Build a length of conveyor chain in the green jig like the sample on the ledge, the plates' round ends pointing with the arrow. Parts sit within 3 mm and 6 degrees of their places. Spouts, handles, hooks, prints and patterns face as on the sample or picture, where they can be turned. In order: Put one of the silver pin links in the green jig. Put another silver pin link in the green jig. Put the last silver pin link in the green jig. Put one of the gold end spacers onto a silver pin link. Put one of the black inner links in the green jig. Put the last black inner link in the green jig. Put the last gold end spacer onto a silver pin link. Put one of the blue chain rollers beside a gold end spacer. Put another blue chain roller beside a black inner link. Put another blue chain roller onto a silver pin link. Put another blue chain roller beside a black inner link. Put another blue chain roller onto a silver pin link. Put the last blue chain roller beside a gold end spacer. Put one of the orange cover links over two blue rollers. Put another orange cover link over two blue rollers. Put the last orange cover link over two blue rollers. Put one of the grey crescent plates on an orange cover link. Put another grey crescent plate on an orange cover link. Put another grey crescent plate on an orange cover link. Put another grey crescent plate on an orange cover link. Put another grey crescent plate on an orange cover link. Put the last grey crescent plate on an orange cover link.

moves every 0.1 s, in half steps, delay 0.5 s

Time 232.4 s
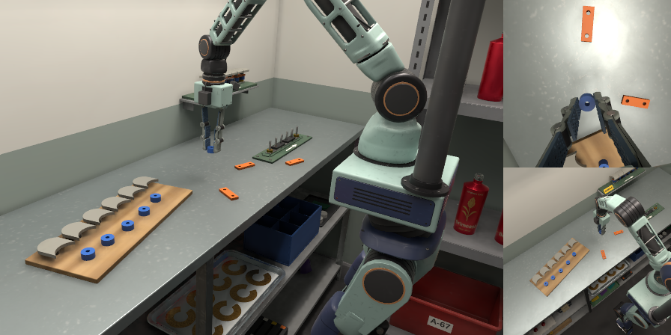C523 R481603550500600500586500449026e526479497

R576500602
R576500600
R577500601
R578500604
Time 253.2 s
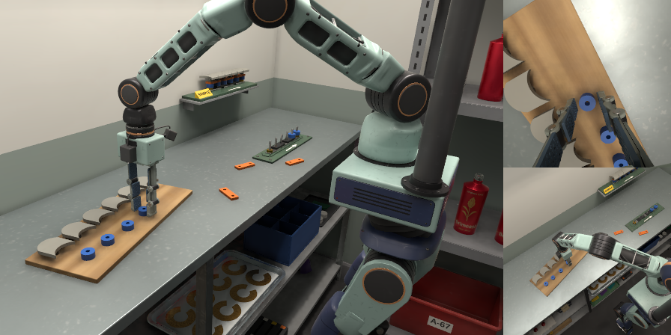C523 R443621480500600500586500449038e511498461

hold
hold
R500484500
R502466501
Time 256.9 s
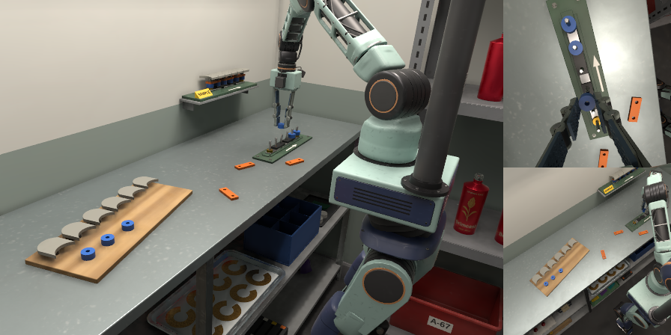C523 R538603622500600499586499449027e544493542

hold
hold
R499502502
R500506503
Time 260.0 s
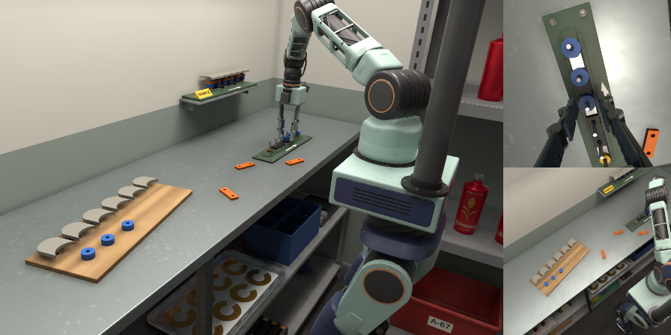C523 R543618629500600500586500449035e546506552

R436496402
R432500394
R432500391
R429500391
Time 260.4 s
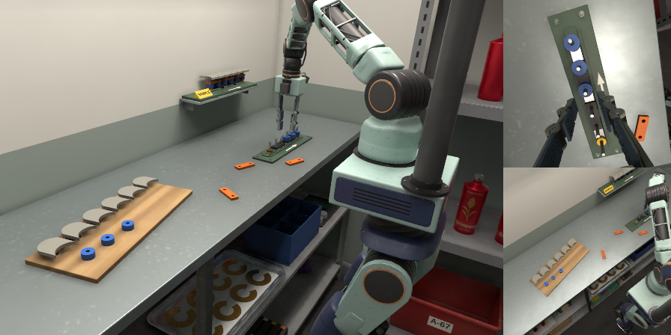C523 R540609626500600500586500449038e545500548

R431500393
R432502394
R431500393
R431500393
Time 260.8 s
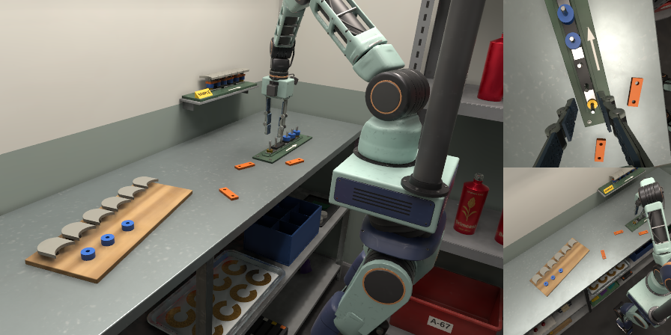C523 R527608604500600500586500449038e539488534

R431500393e478486430
R432500391
R432500394
R432500394
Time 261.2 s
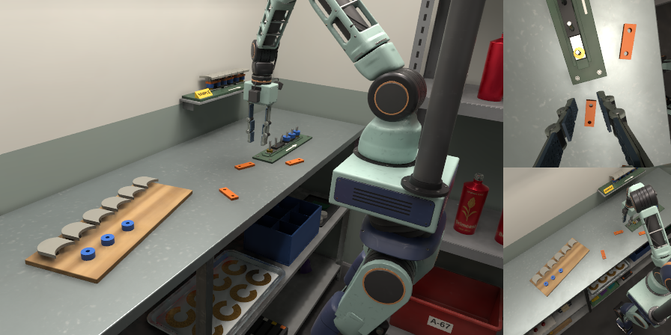C523 R512608580500600501586500449038e534481518

R434500395
R432500394
R432500394
R431500393
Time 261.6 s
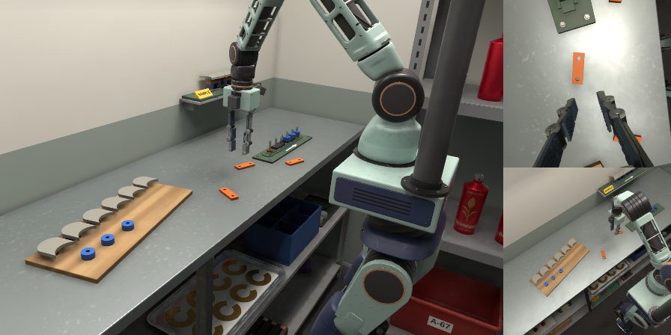C523 R495608553500600501586500449038e529477499

R432500394
R431500396
R431500396
R431500393
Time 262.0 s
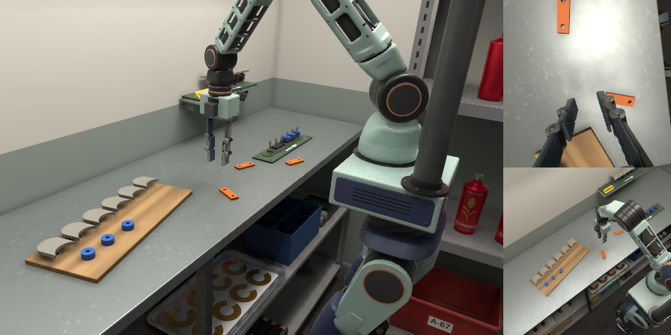C523 R480608530500600501586500449038e527477485

R431500393
R431500396
R429500394
R431500396
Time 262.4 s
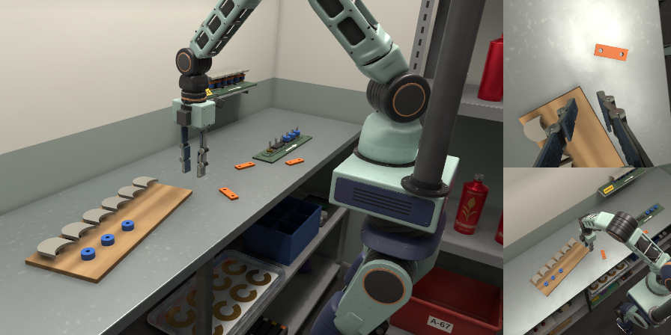C523 R466608507501600501586500449038e523480472

R437502404e482540453
R444506414e482542459
R461520441
R474532463
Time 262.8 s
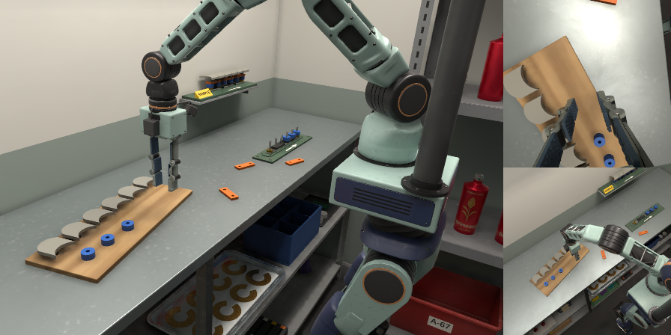C523 R453608486501600501586500449038e521484464

R488530483
R495520493
hold
hold
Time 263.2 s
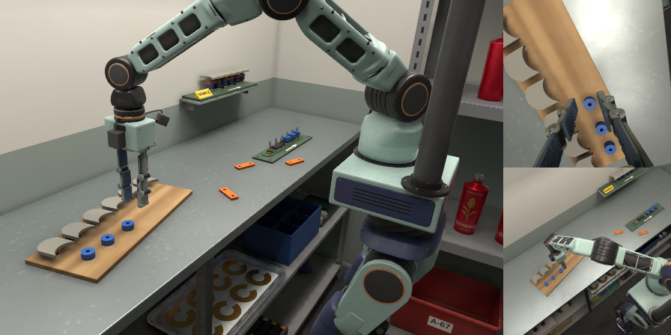C523 R440609465500600501586500449038e516494454

hold
hold
R500510500
R500520500
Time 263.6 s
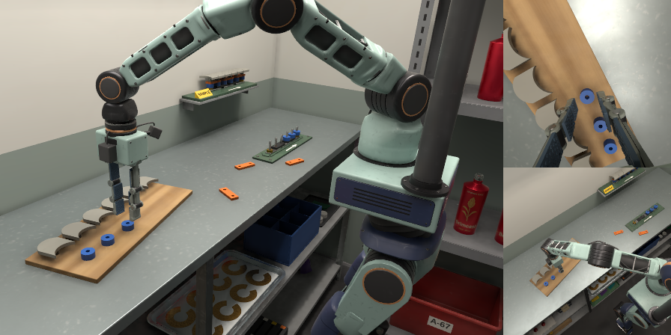C523 R438615462500600500586500449038e513499452

R502528501
R502528501
R500522500
R498514499
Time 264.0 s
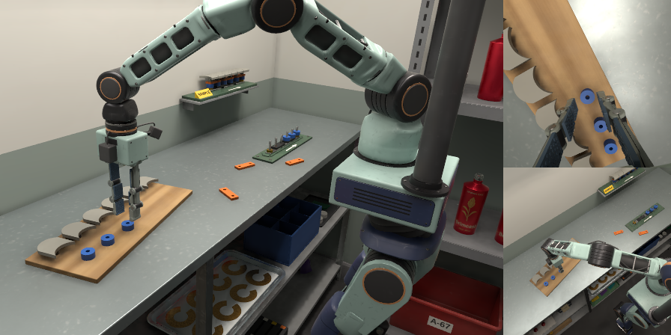C523 R438615462500600500586500449038e513499452

hold
hold
R502500501500500500478
hold
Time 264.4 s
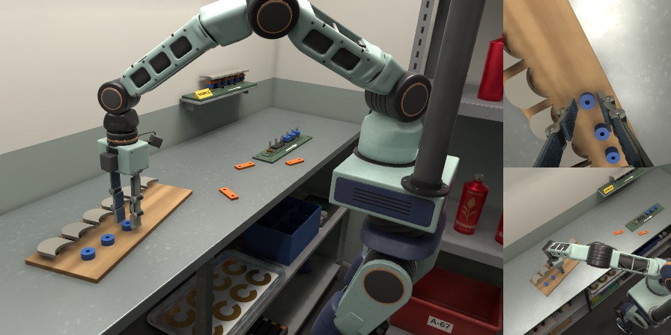C523 R438620462500600500586500449038e512502452

R500500500
hold
hold
hold
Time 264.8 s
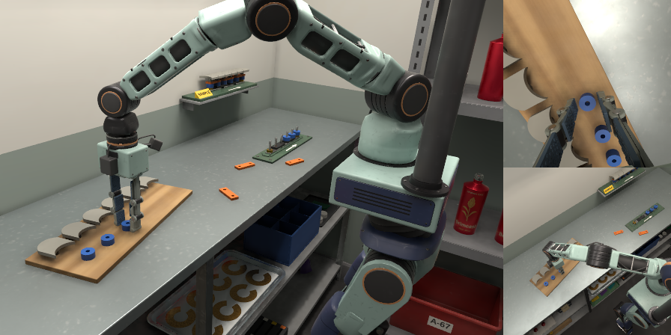C523 R438621462500600500586500449038e511503451

hold
hold
R500484500
R502464501
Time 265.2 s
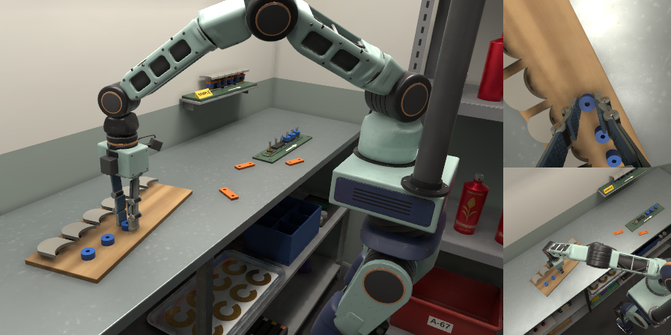C523 R438622462500600500586500449025e511503452

R508436512
R519422527
R535432552
R550458578
R561480595
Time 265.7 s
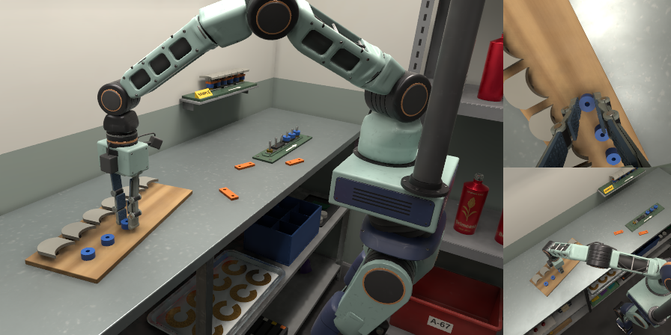C523 R438619462500600500586500449025e512502452

R569494604
R569500607
R571502609
R571500609
